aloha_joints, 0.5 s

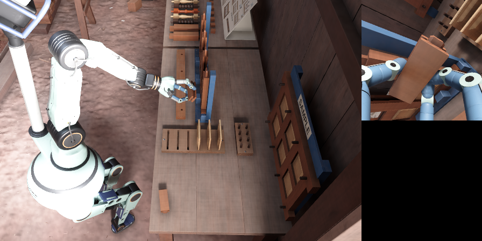R joints 3 2 133 53 -40 152, 490 -154 218, 73 -55 -41, -32 25 -91, 24, tips 0 -30 145, 5 14 140, -6 14 140. Torso joints 164. Base. Camera -136 -850 1289, 37 46 -81, 77 -63 0
[0.045, 0.033, 2.322, 0.926, -0.706, 2.645, 0.17, 0.000, -0.030, 0.145, 0.005, 0.014, 0.140, -0.006, 0.014, 0.140, 0.164, 0.000, 0.000, 0.000]

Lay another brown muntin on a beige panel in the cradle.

[-0.162, 0.229, 2.118, 0.963, -1.168, 2.631, 0.07, 0.000, 0.001, 0.130, -0.011, -0.006, 0.124, 0.011, -0.006, 0.124, 0.164, 0.000, 0.000, 0.000]
